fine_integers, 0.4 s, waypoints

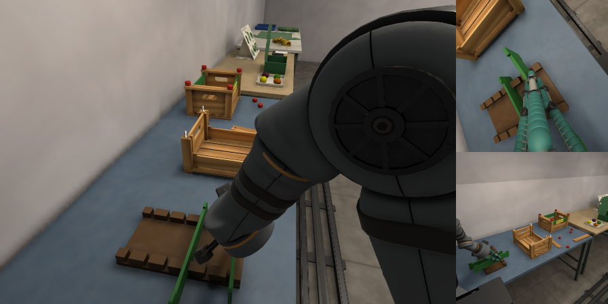R 445 -243 876, 8 -62 -78, -99 -13 0, 13. Base. Camera 394 154 1361, 17 -81 -56, -97 -23 3
44471,-24256,87578,19593,-17208,6915,1345,0,0,0

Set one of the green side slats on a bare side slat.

46628,-27998,99591,23468,-12992,8321,0,6,-14,0
